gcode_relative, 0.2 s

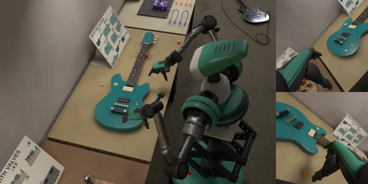R 453 -35 139, 1 0 -100, 99 13 1, 71, tips 15 -12 123, 15 106 124, 6 44 75, -10 41 66, -22 39 60. L 336 415 258, 0 0 -100, -100 0 0, 96, tips 15 12 123, 21 -106 124, 4 -106 125, -13 -107 122, -28 -104 102. Base. Camera -122 1121 1400, 36 -57 -74, -86 -51 -3

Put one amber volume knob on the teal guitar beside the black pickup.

M100 (base) -7.6 0.2 -2.5
